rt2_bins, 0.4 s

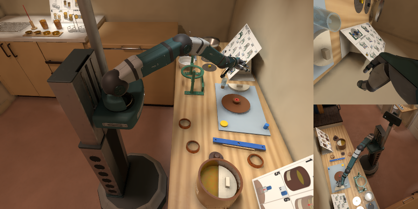R 767 465 185, 90 -7 -42, 8 100 0, 17, tips 15 25 124, 15 69 126, 6 43 74. Base. Camera 316 -597 872, -10 71 -70, 99 10 -4

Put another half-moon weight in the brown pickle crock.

0 128 128 102 128 128 128 211 128 128 128 128 128 128 128 128 128 128 128 128
